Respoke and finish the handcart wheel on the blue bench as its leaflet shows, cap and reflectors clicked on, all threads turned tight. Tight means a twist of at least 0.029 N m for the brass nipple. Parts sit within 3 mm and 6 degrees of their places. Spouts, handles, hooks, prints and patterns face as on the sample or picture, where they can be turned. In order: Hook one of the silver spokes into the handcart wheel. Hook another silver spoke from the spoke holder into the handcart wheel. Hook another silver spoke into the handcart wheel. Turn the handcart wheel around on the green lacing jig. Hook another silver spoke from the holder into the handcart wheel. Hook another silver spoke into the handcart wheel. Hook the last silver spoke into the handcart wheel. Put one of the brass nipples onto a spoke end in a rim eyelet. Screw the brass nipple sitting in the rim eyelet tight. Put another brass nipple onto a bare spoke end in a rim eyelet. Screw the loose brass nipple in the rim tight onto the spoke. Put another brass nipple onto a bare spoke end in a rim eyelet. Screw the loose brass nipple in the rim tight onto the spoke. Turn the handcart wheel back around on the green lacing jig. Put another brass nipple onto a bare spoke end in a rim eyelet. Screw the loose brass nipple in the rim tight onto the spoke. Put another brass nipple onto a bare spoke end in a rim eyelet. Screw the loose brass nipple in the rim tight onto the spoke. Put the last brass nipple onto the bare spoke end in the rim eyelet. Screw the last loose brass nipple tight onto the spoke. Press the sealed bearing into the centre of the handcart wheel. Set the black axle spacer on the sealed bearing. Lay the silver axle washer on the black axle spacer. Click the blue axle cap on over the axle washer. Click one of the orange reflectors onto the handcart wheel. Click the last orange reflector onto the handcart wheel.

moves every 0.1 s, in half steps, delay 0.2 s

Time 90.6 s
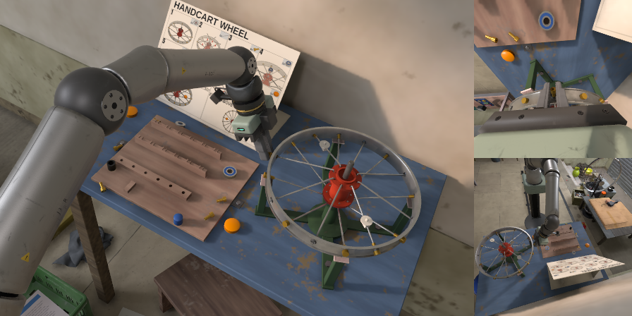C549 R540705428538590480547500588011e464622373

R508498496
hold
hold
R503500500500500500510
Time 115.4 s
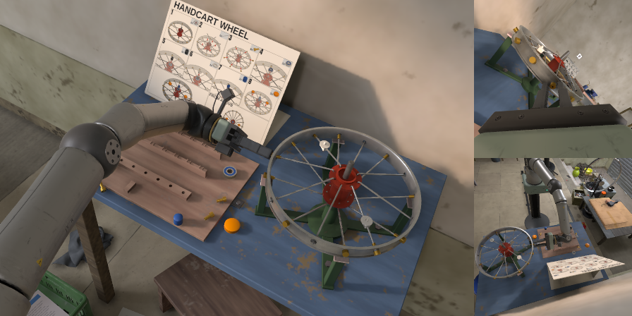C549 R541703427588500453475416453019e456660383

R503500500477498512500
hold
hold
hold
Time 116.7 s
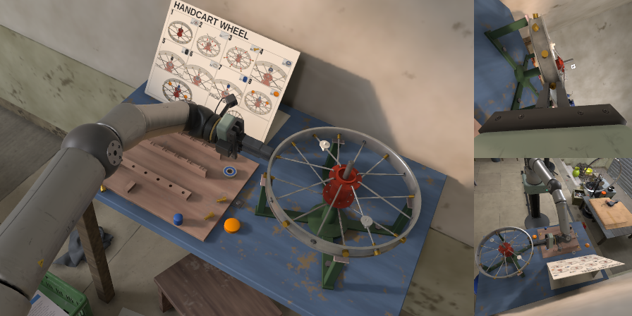C549 R542703426588500453487404476012e457660382

R501502498580500459500
R501502498581500461500e502498501
R501502498574500463500
R501502498569500466500
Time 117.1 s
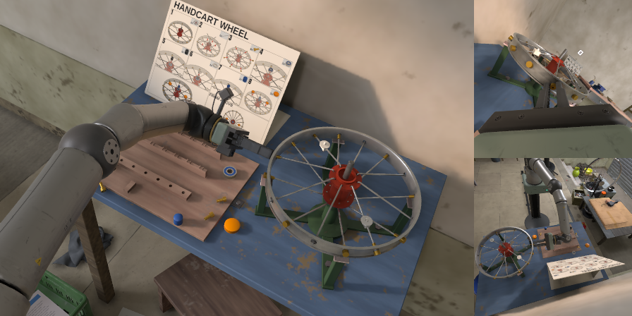C549 R542703427588500453463438431012e455660383

R503502500554500472500
R503500500538500482500
R503500500522500489500
hold
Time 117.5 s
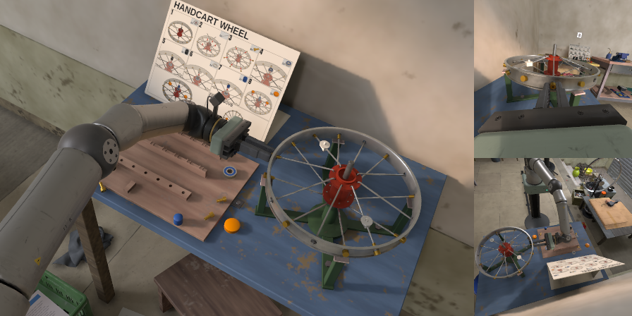C549 R542703426588500453453484413012e455660383

hold
R503500500512500495500
R503500500526500487500
R503500500530500486500
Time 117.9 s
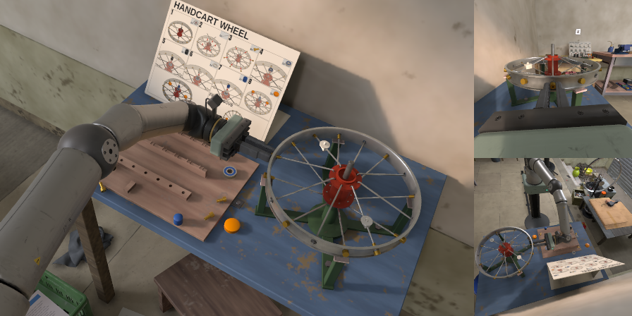C549 R542703427588500453453493412012e455660383

R503500500527500486500
R503500500518500491500
hold
hold
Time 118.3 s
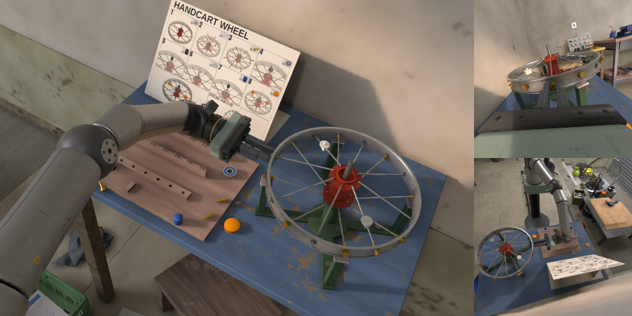C549 R542703426588500453453516413012e455661383

R501498498500500500507
hold
hold
hold
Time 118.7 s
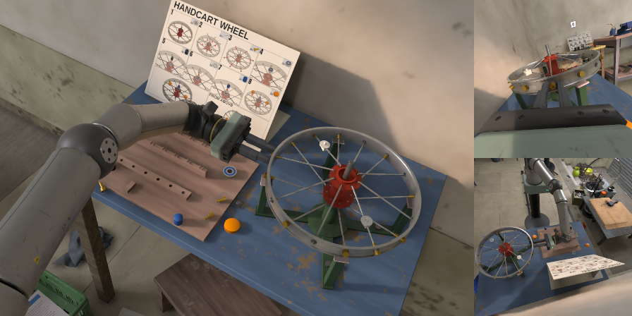C549 R542703426588500452453518413018e454660383

R493500505
R485502506
R468504507503498505500
R451504509510496510500
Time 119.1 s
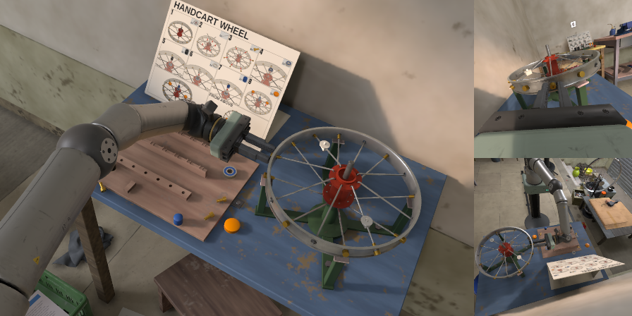C549 R541703427588500452453518413018e454660383

R432506507519496515500
R421512502525496520500
R412516497528494526500
R408518492533494529500
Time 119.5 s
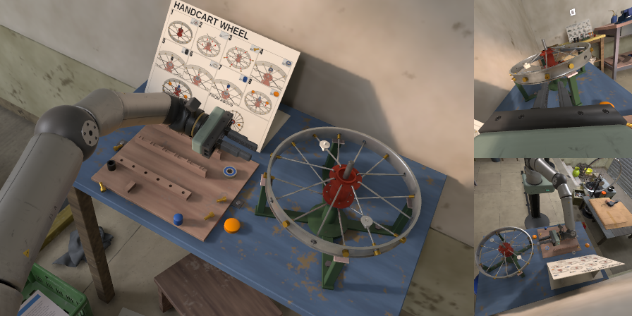C549 R529705429589513456454522414018e447652384

R406518488534496531500e472398477
R405518487534500531500
R405518487533500532500
R403518485533500532500
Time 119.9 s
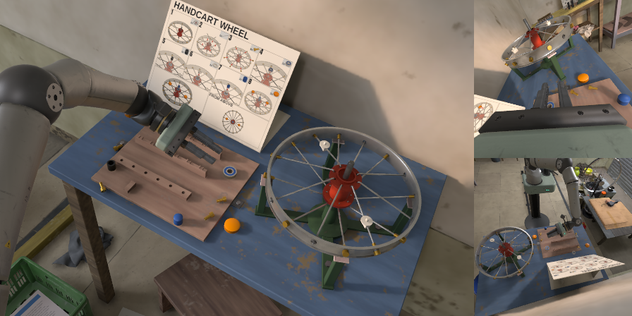C549 R508709427585541466452534419018e438629381

R403520483531502531500
R402520484531504531500
R402522484532506534500
R403522483531506535500
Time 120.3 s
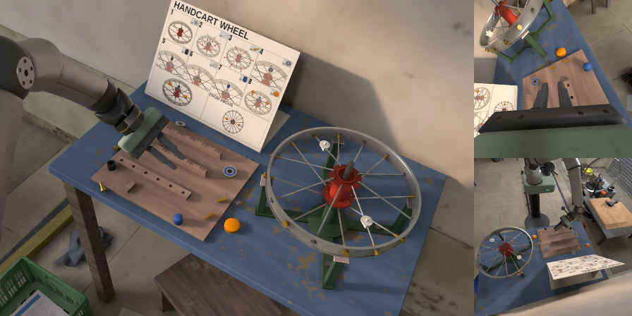C549 R487713424572567480442541429018e433612373

R406524482529506534500
R406524485529506537500
R409528485528506538500
R416530486525506539500
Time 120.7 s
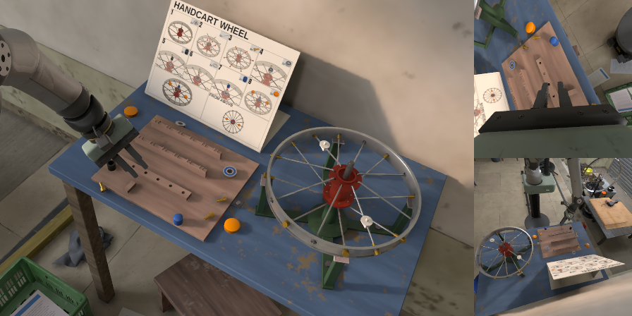C549 R465718421552586496429540442018e431600366

R428534490521504535500
R444532493516504528500
R463528495510502519500
R478520498507502511500
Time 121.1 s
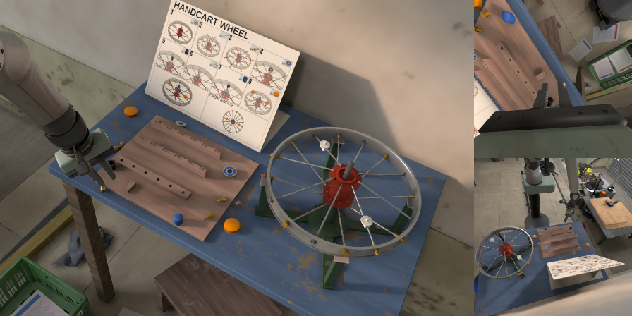C549 R447725418527595512418529451018e432594361

R490512500
hold
hold
hold
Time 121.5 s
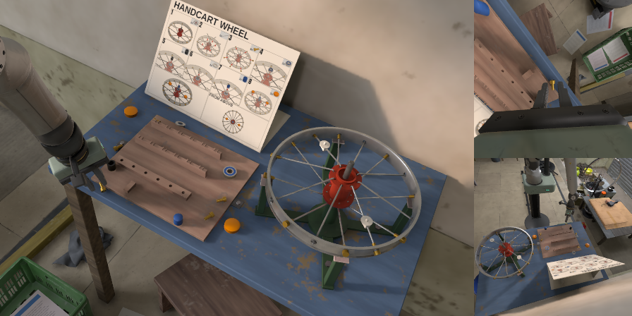C549 R443729418521597515415526454018e432595361

hold
R504510501500498500500
R507522504500496500500
R509528505
R509530505
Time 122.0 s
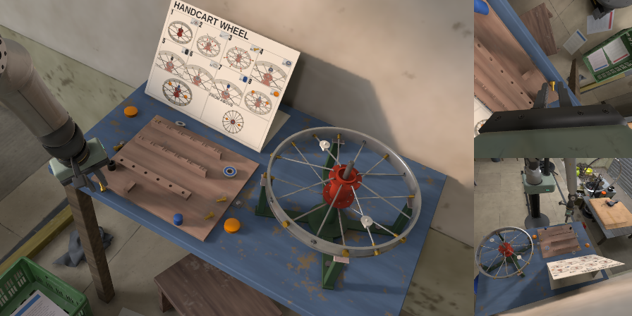C549 R444730418521597516416526453018e432595362

R506522505500498500500
R503514503
R502506501
R500502500
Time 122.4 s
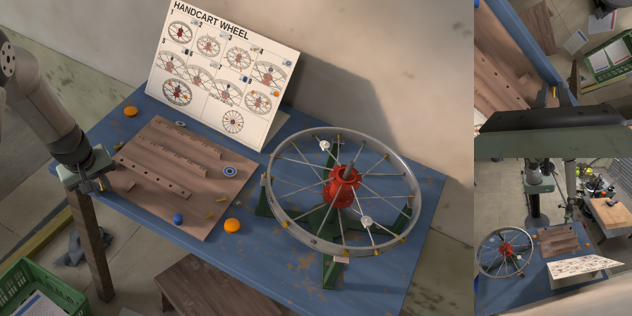C549 R445735419520597516416526452018e432600365

R500502500500500500491
hold
hold
hold
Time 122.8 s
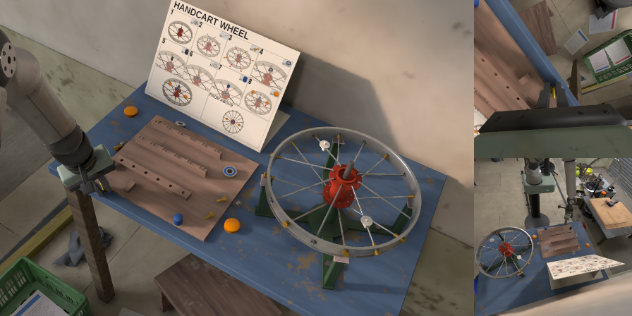C549 R446736419521597516416526452011e432600366

R498500499499504502500
R497500497496508505500
R498498493492520509500
R498498490489532514500
R495498491486538517500
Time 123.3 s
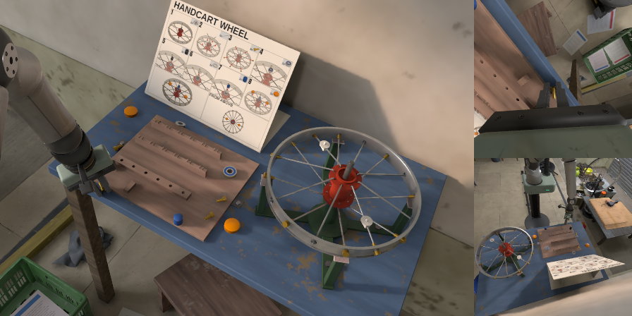C549 R445736419520597514415524454011e434600366

R493498489485540519500
R493500489485538519500
R496502492487532515500
R498502496492520509500
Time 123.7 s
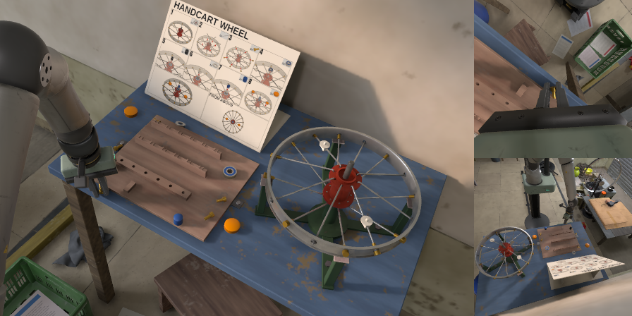C549 R444735417510600501403510478011e444602366

R497504497496508505500
hold
hold
hold
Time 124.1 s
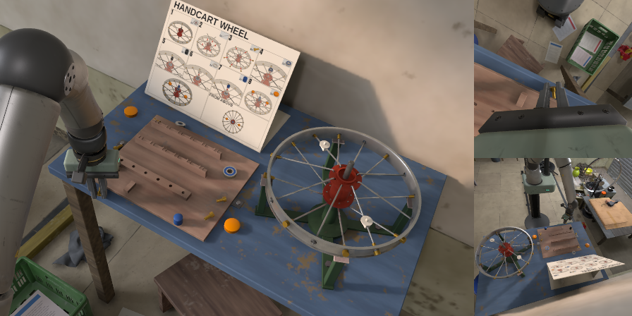C549 R443736415501600493400501494011e450604367

R500500500500500500511
hold
hold
hold
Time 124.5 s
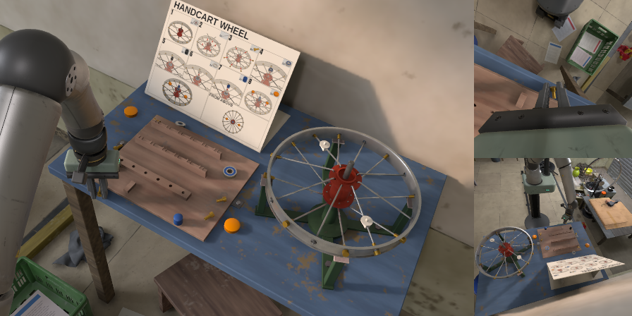C549 R443736415501600493400500494022e450604367

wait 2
R500502500504500501500
R500504500507498501500
R500504500510498500500
R498506499509498502500
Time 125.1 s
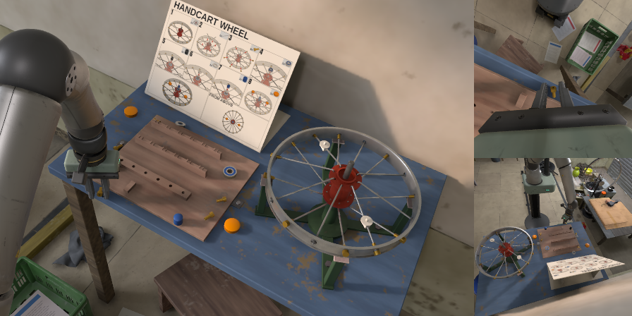C549 R443736415500600494400500494022e450604367

hold
hold
hold
R500500500501500498478
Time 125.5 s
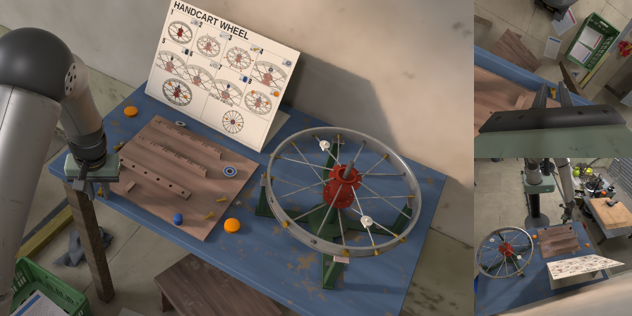C549 R443737415500600500400500492022e450603366

hold
R500500500500500500500
hold
hold
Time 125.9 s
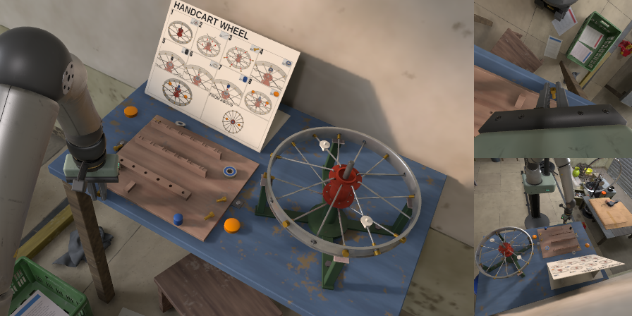C549 R443737415500600500400500492011e450603366

hold
R500494500
R503486500
R511474496501506498500
R524464493501514496500
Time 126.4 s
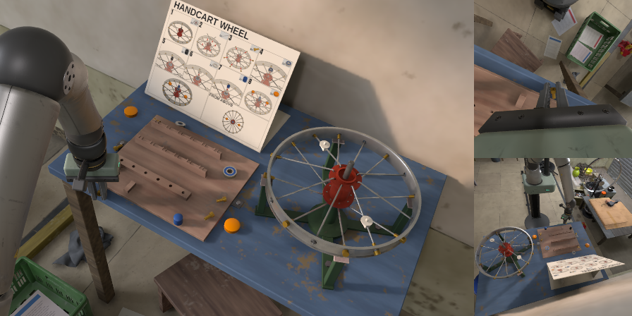C549 R443736415500600500400500492011e450602366

R545456486504524493500
R566454479505532491500
R584460473507542488500
R597468471509550486500
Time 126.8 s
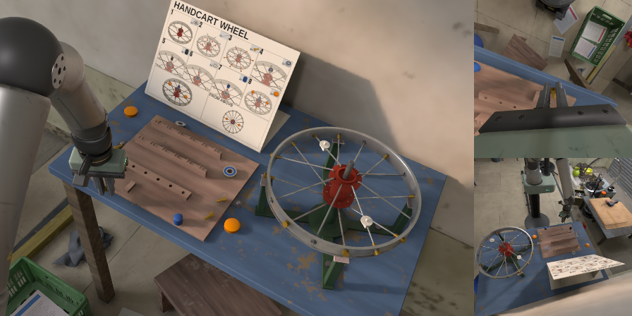C549 R451728413504600502400504506011e449596361

R602472470510552485500
R608476469513552485500
R608480469514552486500
R608480469516550487500
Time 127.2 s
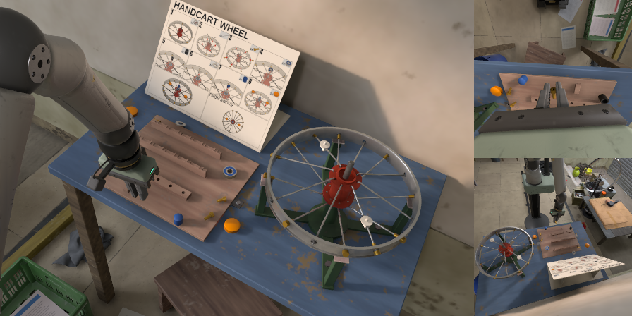C549 R472721406516599505411512543011e448589354

R609482471517548488500
R608482472517548488500
R610480473519546490500
R607478477519542490500
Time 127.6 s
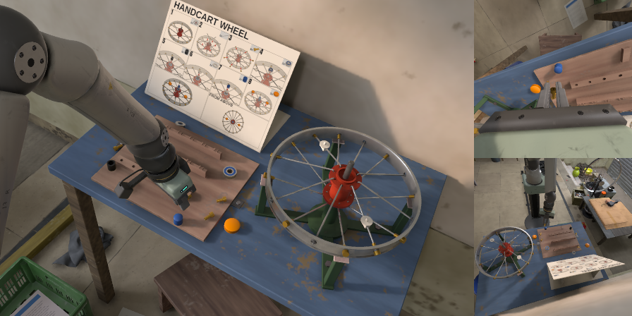C549 R496717399528596509435512575011e449587352

R605478480518538491500
R598476485516532493500
R582476492512522495500
R561478498507514495500
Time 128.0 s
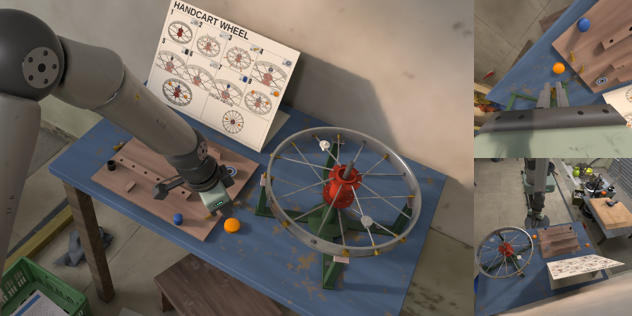C549 R520712393537592511462504593011e453587351

R539484503503506497500
R522490502
hold
hold
